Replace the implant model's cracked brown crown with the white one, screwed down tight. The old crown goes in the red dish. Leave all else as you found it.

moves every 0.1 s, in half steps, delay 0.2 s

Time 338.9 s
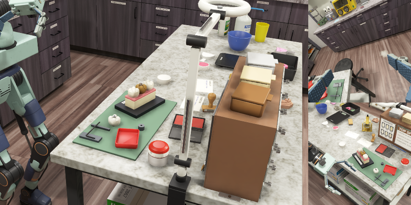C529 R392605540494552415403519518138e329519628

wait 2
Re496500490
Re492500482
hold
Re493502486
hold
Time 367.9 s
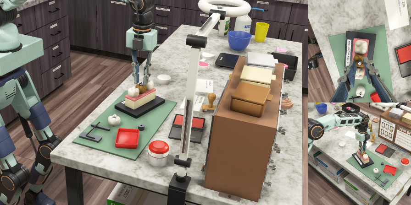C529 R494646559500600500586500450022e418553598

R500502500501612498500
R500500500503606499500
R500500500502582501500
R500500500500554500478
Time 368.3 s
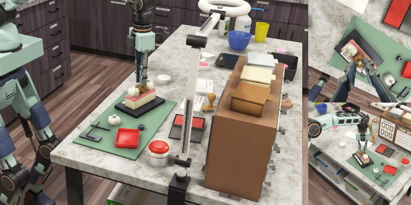C529 R494646559501600500531500405022e420554602

R500500500500516500500
R500500500500482500500
R500500500500440500500
R500500500498406499500
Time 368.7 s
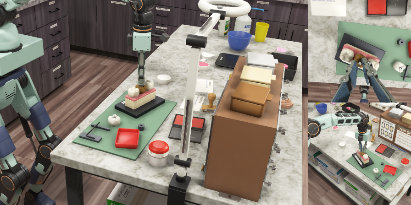C529 R494646559500600500505500400007e421555603

R500500500497390501500
R500500500497388501500
R500500500497390501500
R500500500499390502500
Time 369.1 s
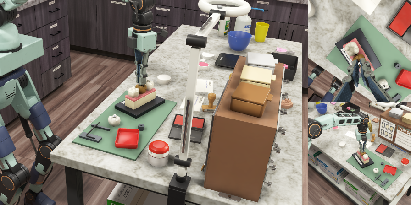C529 R494646559500600500573500431006e419553600

R500500500499388502500
R500500500500388500500
R500500500498388499500
R500500500497390501500
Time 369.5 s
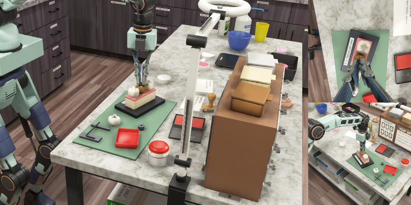C529 R494646559500600500600500507006e417553595

R500500500497390501500
R500500500497390501500
R498500499497388501500
R498500499497390501500e488502471
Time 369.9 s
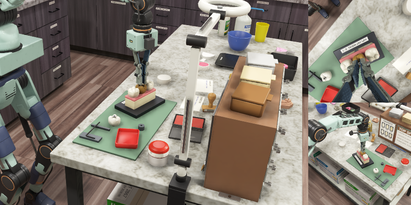C529 R494646559500600500570500571006e415553592

R498500499497390501500
R498500499497388501500
R498500499497390501500
R498500499499390502500
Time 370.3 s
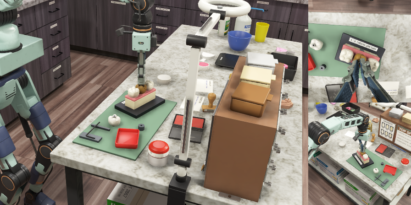C529 R494646560501600500495500600006e413553586

R498500499497388501500
R498500499497388501500
R498500499497390501500
R499500497497390501500
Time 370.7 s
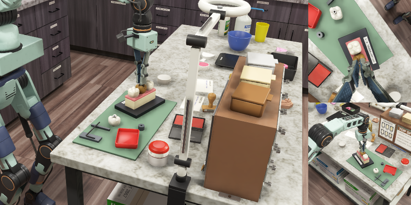C529 R494646560501600500417500555006e411554580

R499500497497390501500
R499500497497392501500
R499500497497406501500
R499500497498428499500
